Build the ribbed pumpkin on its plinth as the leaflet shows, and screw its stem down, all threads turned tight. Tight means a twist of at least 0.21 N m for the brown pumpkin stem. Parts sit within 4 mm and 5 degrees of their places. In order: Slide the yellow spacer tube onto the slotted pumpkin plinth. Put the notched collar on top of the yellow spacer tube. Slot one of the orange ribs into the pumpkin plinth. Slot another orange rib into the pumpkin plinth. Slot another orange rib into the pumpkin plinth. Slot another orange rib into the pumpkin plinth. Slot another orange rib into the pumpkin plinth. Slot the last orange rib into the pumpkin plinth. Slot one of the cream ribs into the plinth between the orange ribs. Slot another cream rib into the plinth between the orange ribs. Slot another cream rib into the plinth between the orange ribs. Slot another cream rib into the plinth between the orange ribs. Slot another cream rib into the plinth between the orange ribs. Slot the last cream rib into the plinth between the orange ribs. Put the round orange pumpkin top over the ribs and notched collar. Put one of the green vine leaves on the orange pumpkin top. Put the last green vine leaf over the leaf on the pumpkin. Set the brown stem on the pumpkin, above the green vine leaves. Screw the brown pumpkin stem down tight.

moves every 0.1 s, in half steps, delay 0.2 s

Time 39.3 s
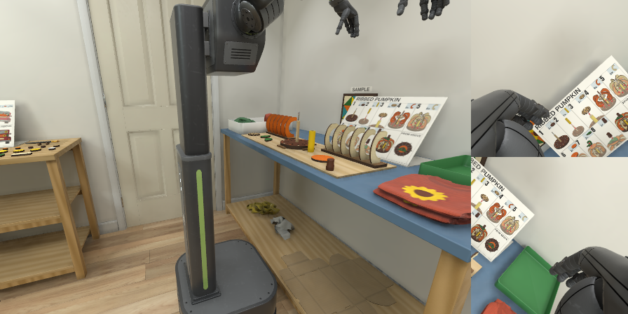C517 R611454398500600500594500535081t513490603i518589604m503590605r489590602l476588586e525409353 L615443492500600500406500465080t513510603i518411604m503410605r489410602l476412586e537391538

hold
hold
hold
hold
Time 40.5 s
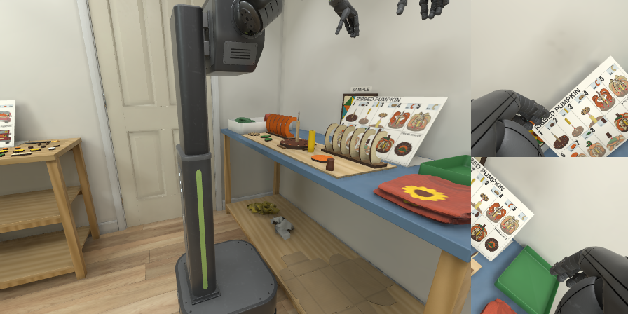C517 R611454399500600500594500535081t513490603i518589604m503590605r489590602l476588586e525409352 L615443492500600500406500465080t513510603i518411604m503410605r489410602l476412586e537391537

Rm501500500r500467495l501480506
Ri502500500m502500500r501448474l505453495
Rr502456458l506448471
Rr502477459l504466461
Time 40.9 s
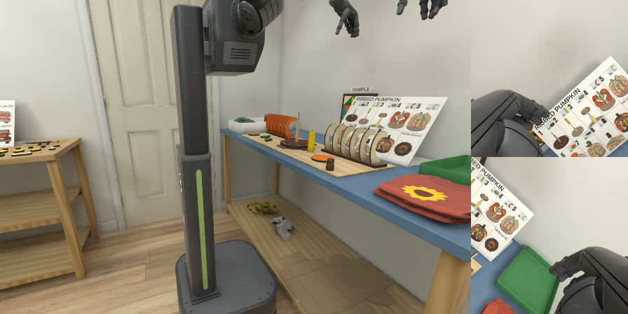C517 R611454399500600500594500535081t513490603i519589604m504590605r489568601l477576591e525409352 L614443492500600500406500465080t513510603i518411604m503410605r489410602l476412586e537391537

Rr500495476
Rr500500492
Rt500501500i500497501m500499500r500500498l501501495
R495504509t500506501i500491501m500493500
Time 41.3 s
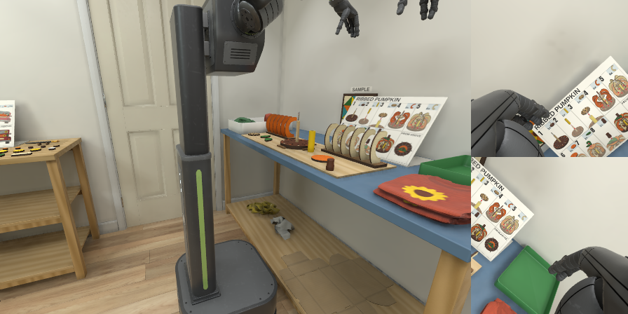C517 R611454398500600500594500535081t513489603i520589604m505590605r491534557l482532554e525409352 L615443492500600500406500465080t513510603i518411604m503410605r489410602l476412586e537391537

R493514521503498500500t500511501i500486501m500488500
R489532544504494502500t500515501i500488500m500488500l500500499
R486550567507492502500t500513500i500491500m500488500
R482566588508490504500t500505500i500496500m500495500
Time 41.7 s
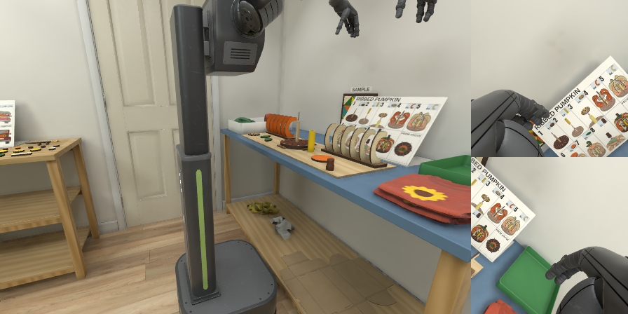C517 R611456401500600501593500536069t513497604i520577606m505581605r491534556l482533551e525409352 L614443492500600500406500465080t513510603i518411604m503410605r489410602l476412586e537391537

R480574599511488504500t500504500i500497500m500495500
R479578603512488506500t500507500i500498500m500498500r500500499
R477578604514488505500t500501500i501500500m500499500
R479572597512490506500t499500500i501500500m500499500
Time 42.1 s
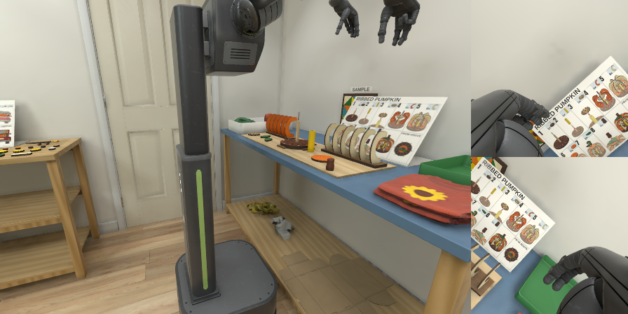C517 R608468416497600505591501541053t513506605i520571605m505573605r491534556l482533550e533412352 L615443492500600500406500465080t513510603i518411604m503410605r489410602l476412586e537391537

R481564586511490504500t500498500i500500499m500499500
R484556573510492503500i500499500
R484558573510492503500e561734526
R484566583511492504500e555736554
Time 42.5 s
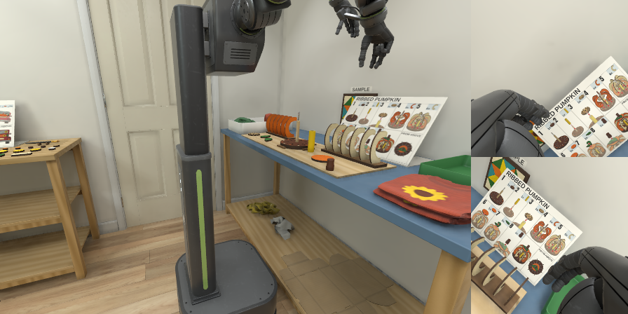C517 R605480433493599511588501548050t512508605i520571605m505571605r492534555l482533550e548426352 L615443492500600500406500465080t513510603i518411604m503410605r489410602l476412586e537391537

R480574602511488504500e552680571
R477578611509488505500e549630579
R477578611509488505500e539604579
R478578608509488505500
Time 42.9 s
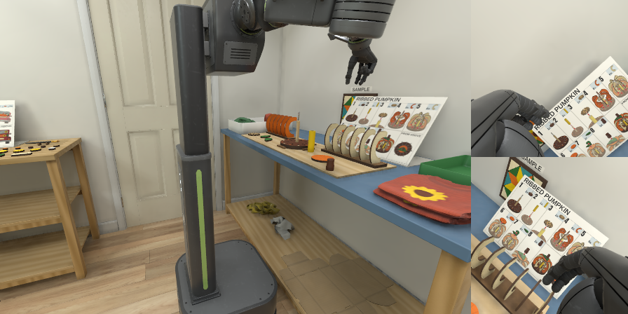C517 R603493448489598518585500552050t513508605i520570605m505571605r492534555l482532550e558464358 L615443492500600500406500465080t513510603i518411604m503410605r489410602l476412586e537391537

R478580606512488506500
R480580604511488507500
R480582604511488507500
R478582606509488505500
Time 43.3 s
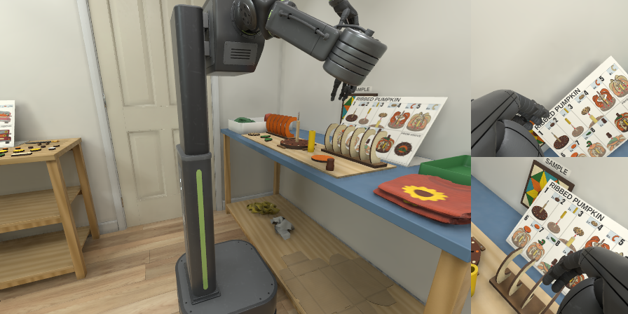C517 R600507467483596522581501558050t513508605i520570605m505571605r492534555l482532550e564482373 L615443492500600500406500465080t513510603i518411604m503410605r489410602l476412586e537391537

R478582606509488505500
R480582604509488505500
R480580599511488507500
R481576596511490507500
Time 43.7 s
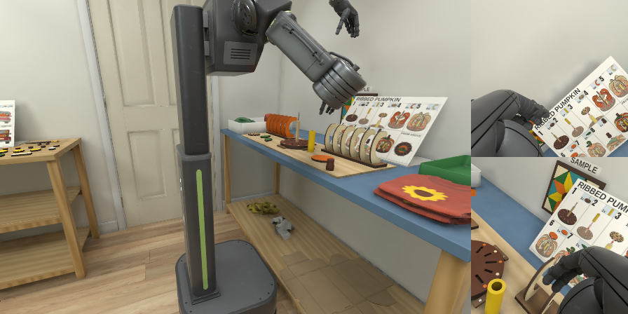C517 R597521486477594526576501565050t513508605i520570605m505571605r492534555l482532550e564495388 L615443492500600500406500465080t513510603i518411604m503410605r489410602l476412586e537391537

R484562578509492505500
R489546557505494504500
R493528533
hold
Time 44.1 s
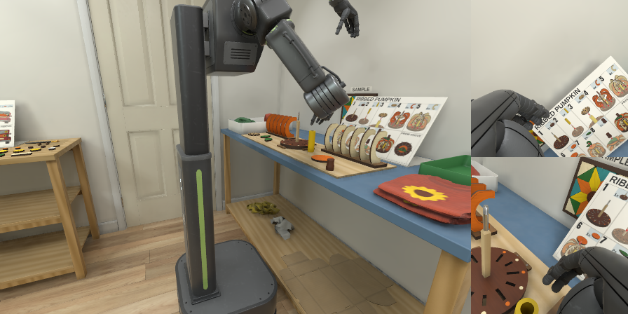C517 R594534503471591530572500569050t513508605i520570605m505571605r492534555l482532550e563503402 L615443492500600500406500465080t513510603i518411604m503410605r489410602l476412586e537391537

hold
hold
hold
hold
hold
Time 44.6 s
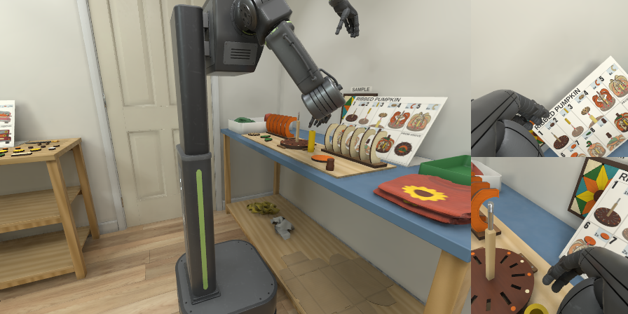C517 R594537505470591530571500570050t513508605i520570605m505571605r492534555l482532550e563504406 L614443492500600500406500465080t513510603i518411604m503410605r489410602l476412586e537391537

R496498501
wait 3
R498510501
R498522501
R497536502
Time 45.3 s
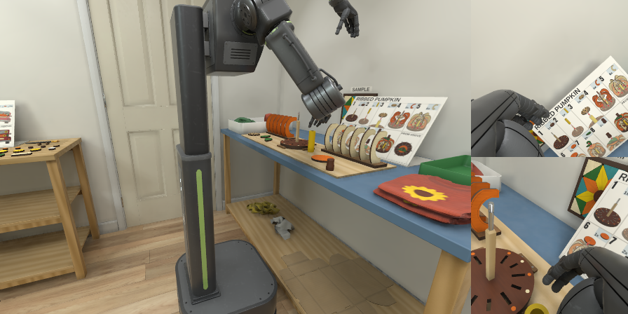C517 R593536505470591530571500570050t513508605i520570605m505571605r492534555l482532550e563504406 L614443492500600500406500465080t513510603i518411604m503410605r489410602l476412586e537391537

R496544501t500503500i500497500m500497500
R497542500t500505500i500495500m500495500
R497534500m500495500
R497520500t500505500i500495500m500495500
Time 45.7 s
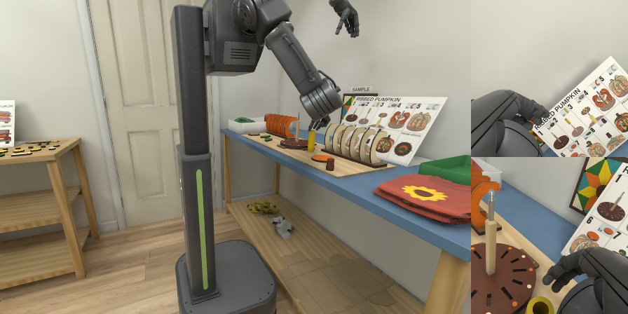C517 R593542506470591530571500570049t513508605i520570606m505571605r492534555l482532550e561505406 L615443492500600500406500465080t513510603i518411604m503410605r489410602l476412586e537391537

Rt500504500i500495500m500495500
Rt500504500i500494500m500495500
Rt500504500i500494500m500495500
Rt500504500i500494500m500495500
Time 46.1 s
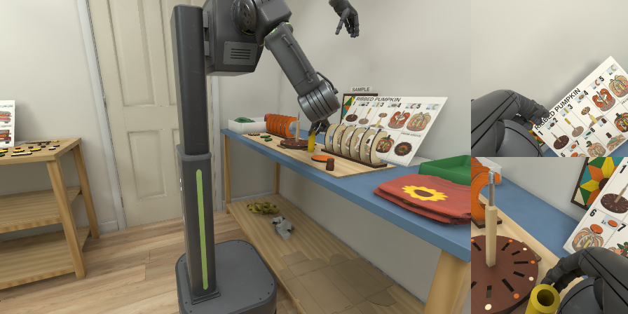C517 R593547506470591530571500570037t513514605i520563606m505564605r492534555l482532550e560506407 L614443492500600500406500465080t513510603i518411604m503410605r489410602l476412586e537391537

Rt500504500i500494500m500495500
Rt500504500i500494500m500495500
Rt499500500i499499500m500495500
Rm500494500
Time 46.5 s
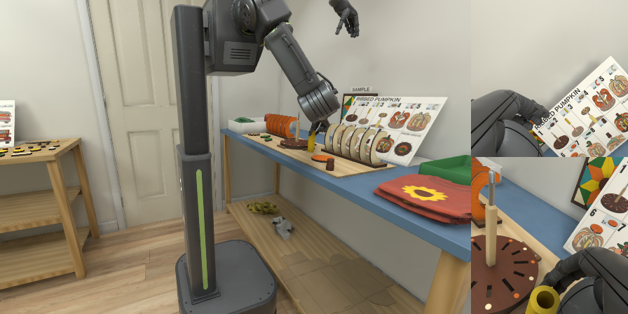C517 R593547506470591530571500570027t513518605i520557606m505558605r492534555l482532550e560506407 L614443492500600500406500465080t513510603i518411604m503410605r489410602l476412586e537391537

Rt500509498i499494498m500497498
Rt501517496i499491497m500496497r500500498l501500498
R498498501t501515497i500493498m500498498
R498486501t502515496i499493498m500496498r500500497
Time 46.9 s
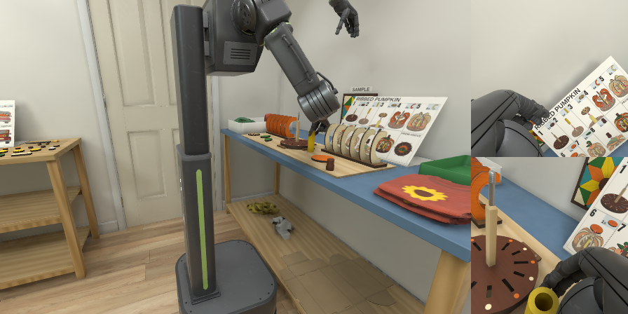C517 R593547506470591530571500570025t512517605i520555606m505554606r492534555l482532550e560506407 L614443492500600500406500465080t513510603i518411604m503410605r489410602l476412586e537391537

R498474501t503515496i499492498m500495498l501500498
R498460501t503515497m500494498r500500498
R497458500i498491498r500500498l500500498
R497468500t502514497r500500498l500500498
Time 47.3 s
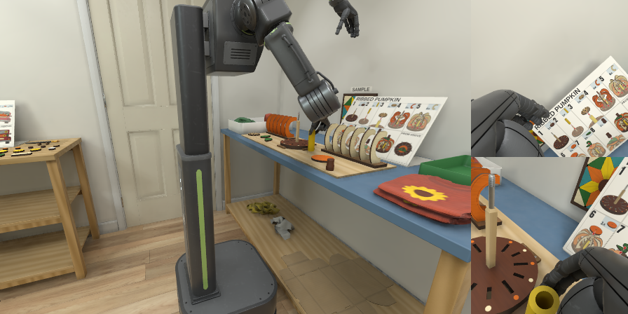C517 R593545506470591530571500570023t512519604i520555605m505555605r492534553l483533548e561506407 L615443492500600500406500465080t513510603i518411604m503410605r489410602l476412586e537391537

hold
R498494501r500500498l500500498
hold
hold
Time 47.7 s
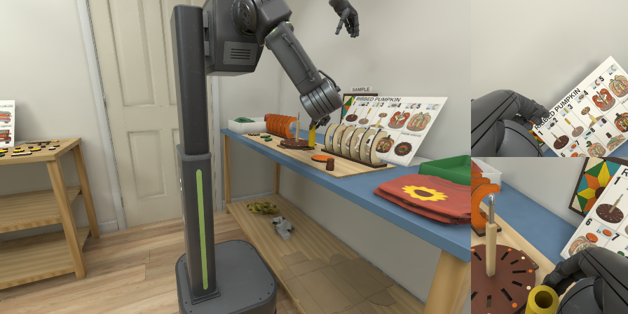C517 R593539506471591530571500570023t513519605i520555606m505555605r492533550l482533546e562505406 L614443492500600500406500465080t513510603i518411604m503410605r489410602l476412586e537391537

R497484502r500501499l500501499
R496466508500498500500
R494436515
R492410522501496502500
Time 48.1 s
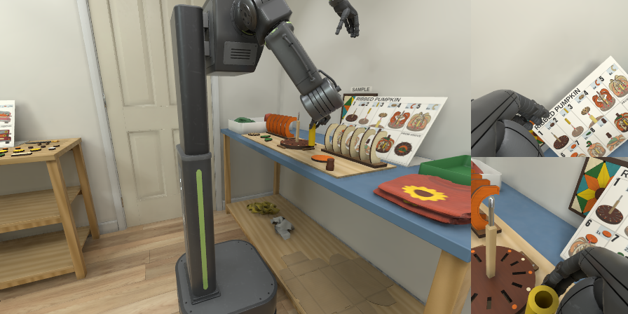C517 R593538506470591530571500570023t513519605i520555606m505555605r492534549l482533544e562505406 L615443492500600500406500465080t513510603i518411604m503410605r489410602l476412586e537391537

R491388527i499490497m500495498r500501499l500501499
R491376530t501516496i499489497m499494498e551464536
R489372534500496500500t502518495i499488496e568442536
R486376541501496502500t502520494m499492497r499501499l500501500e582420537
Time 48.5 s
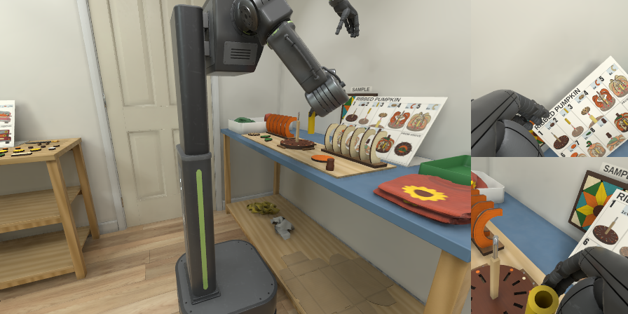C517 R592522510469590530570500571023t513519605i520555606m506555605r492535548l482534543e566502409 L614443492500600500406500465080t513510603i518411604m503410605r489410602l476412586e537391537

R481394563500494503500i498488496e583408552
R475420585501492504500e571410572
R473452602501490504500e543434591
R471476606501490504500e516462599
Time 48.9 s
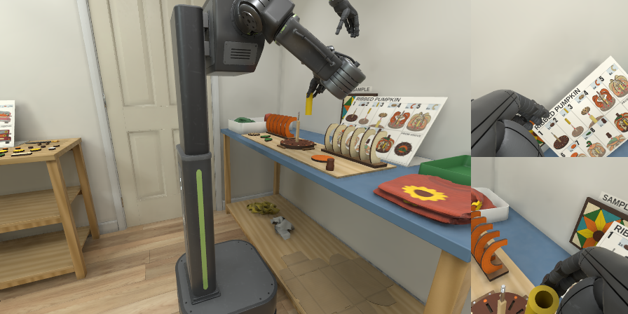C517 R590501519468590529568501573023t513520604i520555606m505555605r491536547l481535543e579490416 L615443492500600500406500465080t513510603i518411604m503410605r489410602l476412586e537391537

R475492588500490503500e501480583
R481498563501492502500e501482557
R490498533e502486529
R494500512
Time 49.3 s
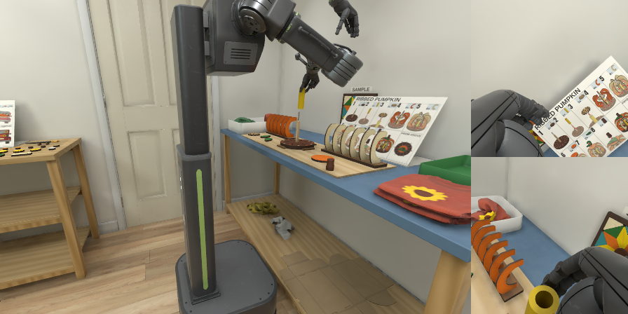C517 R586497536464589526564503577023t513520604i520555606m504555605r491536547l481535543e585481432 L614443493500600500406500465080t513510603i518411604m503410605r489410602l476412586e537391537

hold
hold
Ri498487496m500493498r500501500
R497502500
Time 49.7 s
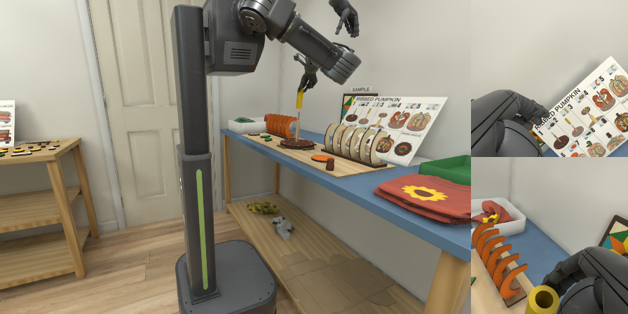C517 R585497538463589527563502578023t513520604i520555606m504555605r491536547l481535543e585479436 L614443492500600500406500465080t513510603i518411604m503410605r489410602l476412586e537391537

R497510500500500497500
R497524500499500496500
R497544500
R497560500
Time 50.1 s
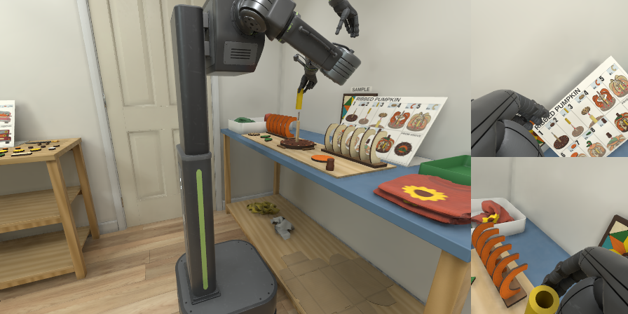C517 R585498539464589527563502578023t513520604i520555606m504555605r491536547l481535543e585480436 L614443492500600500406500465080t513510603i518411604m503410605r489410602l476412586e537391537

R497562500
R499556498
R499548498
R497546500
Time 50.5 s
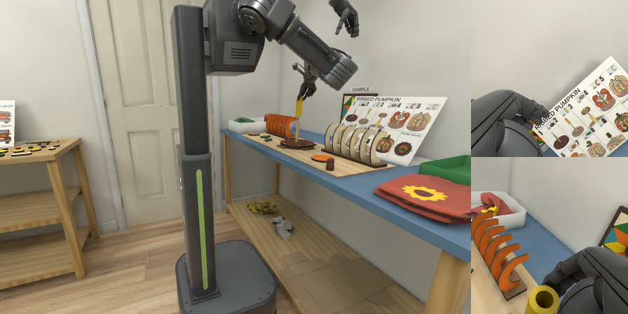C517 R585508539465590526563502578023t513520604i520555606m504555605r491536547l481535543e583484435 L614443492500600500406500465080t513510603i518411604m503410605r489410602l476412586e537391537

R497554500
R497566500
R497582500
R497592500e480526500
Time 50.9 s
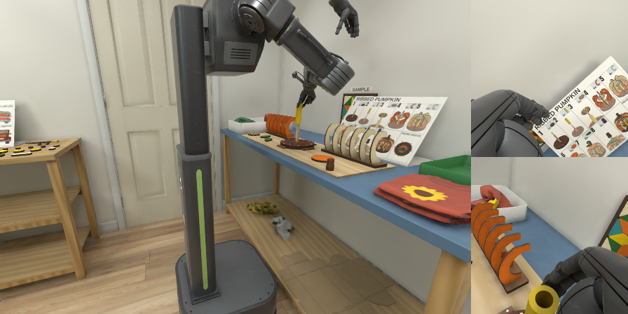C517 R585518539465590526563502578023t513520604i520555606m504555605r491536547l481535543e580487434 L614443492500600500406500465080t513510603i518411604m503410605r489410602l476412586e537391537

R497590500
R499580498
R499562498
R498544497
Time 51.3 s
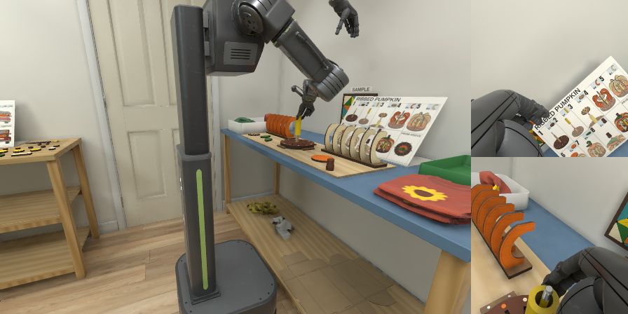C517 R585534539465590526562502578023t513520604i520555606m504555605r491536547l481535543e577492434 L614443492500600500406500465080t513510603i518411604m503410605r489410602l476412586e537391537

R497522500
R497508500
Rt501519494m501493497
hold
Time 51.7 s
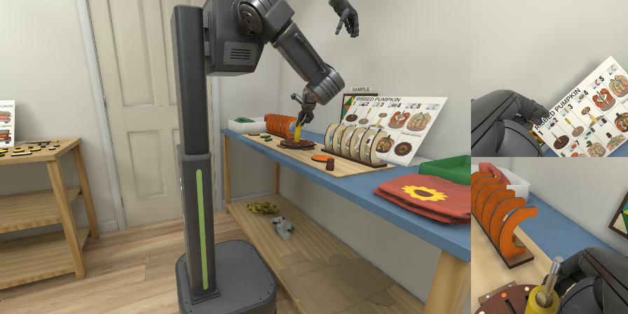C517 R585541539465590527563501578023t513520604i520555606m504555605r491536547l481535543e574495434 L614443492500600500406500465080t513510603i518411604m503410605r489410602l476412586e537391537

hold
hold
Li501500500r500507501l500501501
Lm501500500r500532497l501517506
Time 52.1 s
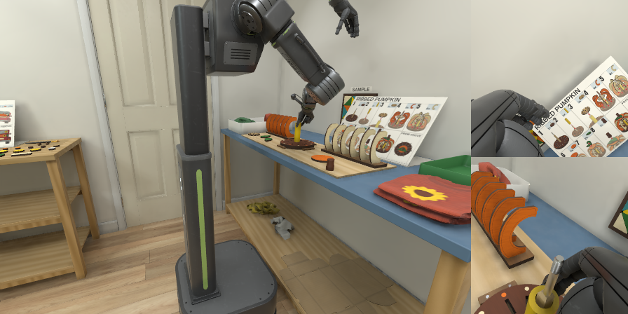C517 R585541539465590527563501578023t512519604i520555606m506555605r491536547l481535543e574495434 L614443492500600500406500465080t513510603i518411604m503410605r489410602l476412586e537391537

Li502500500m502500500r501553476l505544499
Lr502547460l506553476
Lr502525458l504537460
Lr501505475
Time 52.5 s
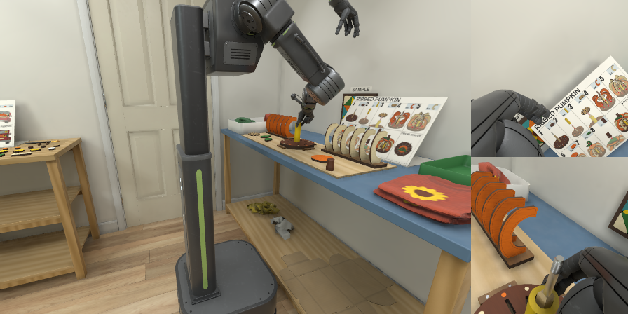C517 R585541539465590527563501578023t512519604i520555606m506555605r491536547l481535543e574495434 L614443492500600500406500465080t513510603i519411604m505410605r491453591l479443591e537391537

Lr500501492l500499485
Rt503520495 Lr500500496l501499495
R497500500t501510498i499493498m500496499 L494504505r500500498
R497504500t499500500i500499500m500499500 L487512515500502500500
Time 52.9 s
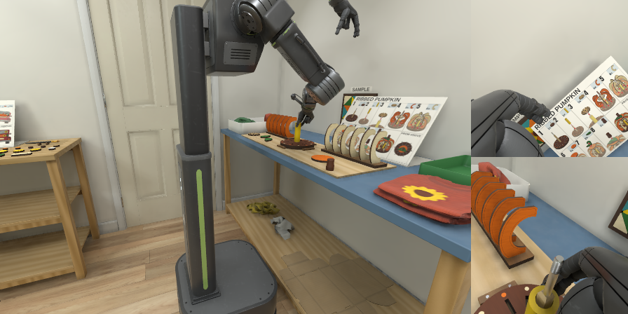C517 R585541539465590527563501578023t512519604i520555606m506555605r491536547l481535543e574495434 L614443492500600500406500465080t513511603i520411604m505410605r491467558l482467552e537391537

R497506500t500499500i500501500m500501500 L474528535500504500500l500500499
Rt500499500i500502500m500502500 L460548559500508500500
Rt500499500i500502500m500503500 L449564578500510500500
Rt500498500i500503500m500503500 L439576588500510500500e460512589
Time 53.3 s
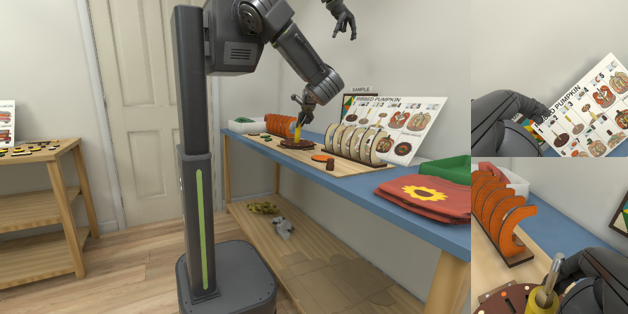C517 R585542539465590527563501578026t512517604i520556606m506556605r491536547l481535543e574495435 L612446496500600500406500467080t513511603i520411604m505410605r492466556l482467550e536391540

R500492497t500492500i500510500m500509500r500498502l501498502 L437580592500510500500e456518590
R505480494i500510499m500510500r500499503l500499502 L436580593500510503500e453524590
R515460483t501495500r500498505l501498504 L437580592500512503500e452534588
R524440472499498498500t501499500r500500504l500500503 L437582592501512502500e449544588
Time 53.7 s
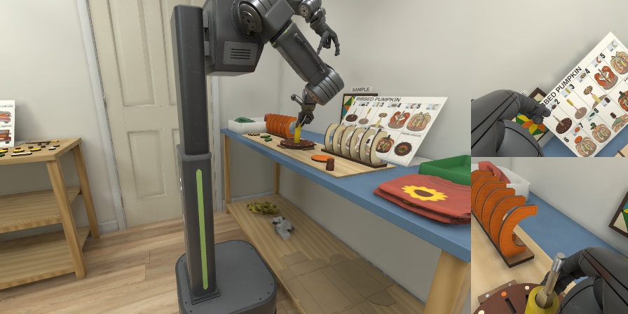C517 R585541538465590526563501578037t512513604i520563606m506562606r491535548l482534544e574495434 L602460512501600500404501473080t513511603i520411604m505410605r492466556l482467550e529393556

R534432449496498495500i500501500r500500502 L436582590501512502500e446570600
R537438421493498491500t500501500r500500502l500500501 L436582590501512502500e439596608
R539450397490500487500m499500500l500500501 L437582592500512500500e429610604
R539458384489500486500r500500502l500500501 L437582592500510500500e416620593
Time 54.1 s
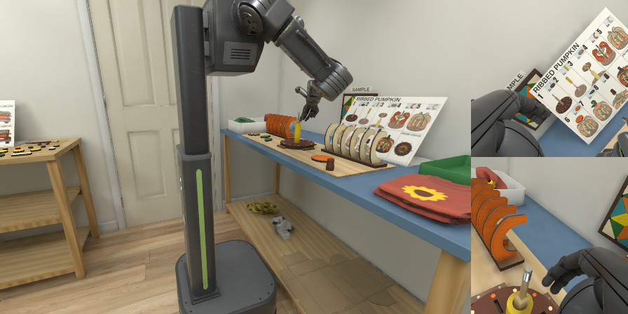C517 R590532532467591525562501578045t513510604i520568605m506568606r491535552l482534547e578492430 L592474529500600500402500480080t513511603i520411604m505410605r492466556l482467550e520401573

R541460380488500484500l500500501 L436580590500510500500e405616576
R541458380488498484500r500500501l501500501 L437580592501510502500e395608561
R541458380488498484500 L437580592501512502500e392594543
R541460380486498485500r500499501 L437582592501512502500e391586529
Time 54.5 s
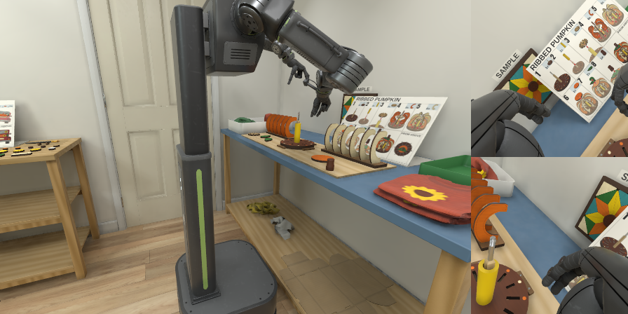C517 R598524512476595519563500578044t513511604i520568605m505568606r491535554l481534548e582487413 L581489546501600500401500487080t513511603i520411604m505410605r492466556l482467550e505421590

R541460380486500485500l500500501 L437582592500510500500
R541460380488500484500 L438582593500510500500
R541458380488498484500 L437580592500510500500
R542460378488498484500l500499501 L437580592502512499500
